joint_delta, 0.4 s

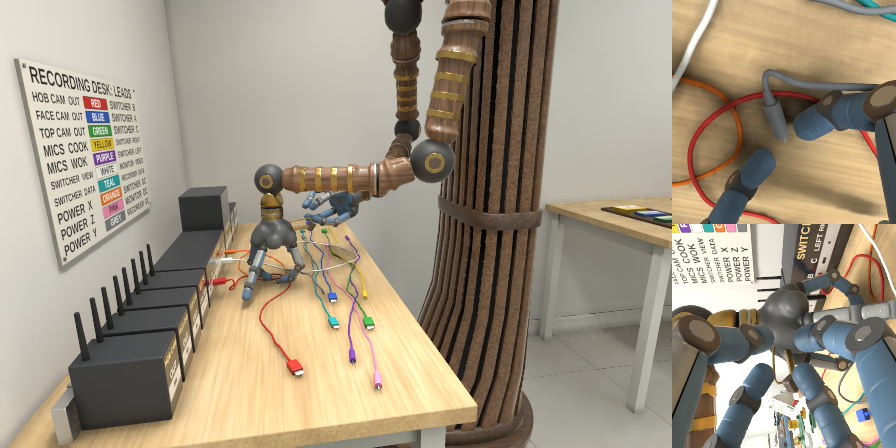R joints -65 -37 8 107 -103 -28 -20, 438 -1 175, 85 50 -15, -45 56 -69, 30, tips 0 -25 179, 25 0 179, 0 25 179, -26 0 179. L joints -12 4 -3 86 0 -90 -16, 555 120 11, 1 1 -100, -86 50 0, 28, tips 0 24 163, 143 0 160, 0 -24 163, -146 0 157. Torso joints 600. Base. Camera 535 1170 436, -14 -96 -25, -99 15 -3

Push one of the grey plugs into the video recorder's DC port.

R500500500500500500500501t500500500i500500500m500500500r500500500 L501498499558500443500501t500501499i503500497m500501500r500500500 B500500500
